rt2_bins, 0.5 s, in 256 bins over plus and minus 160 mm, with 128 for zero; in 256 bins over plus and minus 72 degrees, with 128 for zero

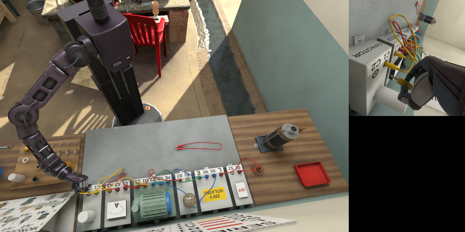R 439 -515 120, 83 -38 -41, 43 90 5, 2, tips 15 27 90, 16 44 92, 6 38 52, -9 35 48, -18 35 43. Base. Camera 738 -250 1026, -32 33 -89, 67 74 3

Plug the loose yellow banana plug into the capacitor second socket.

0 131 125 125 124 125 124 255 127 127 129 128 128 127 128 128 128 128 128 128 128 128 128 128 128 128
